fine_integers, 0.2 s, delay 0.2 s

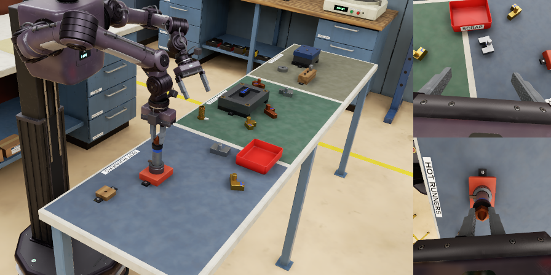R 471 -113 157, 0 0 -100, 100 -7 0, 22. L 478 234 199, 57 -24 -79, -40 -92 0, 110. Base. Camera 1049 -1357 964, -27 83 -50, 93 35 8
47131,-11253,15744,-22984,-21344,0,2228,47821,23400,19936,27942,-5806,9667,11000,0,0,0

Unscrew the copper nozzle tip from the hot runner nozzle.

47049,-11327,15789,-11904,-29018,51,27,47802,23401,19950,27936,-5807,9673,11000,1,15,-1
